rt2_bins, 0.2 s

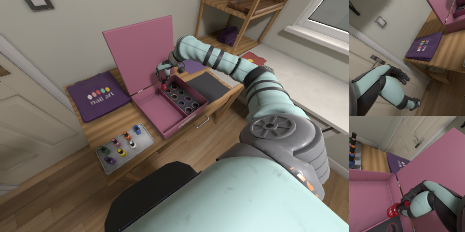R 537 -262 181, -1 0 -100, 73 69 0, 10, tips 13 27 105, 18 49 107, 3 49 105. L 438 361 243, 0 0 -100, -97 26 0, 46, tips 13 -9 105, 17 -69 106, 4 -68 106. Base. Head -32 52. Camera 112 -39 590, 43 -32 -84, -52 -85 6

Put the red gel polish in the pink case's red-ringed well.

0 148 105 122 128 127 126 255 128 128 128 128 128 128 128 128 128 128 128 128 128 128 128 110 128 128 128 128 128 128 128 128 128 128 128 128 128 128
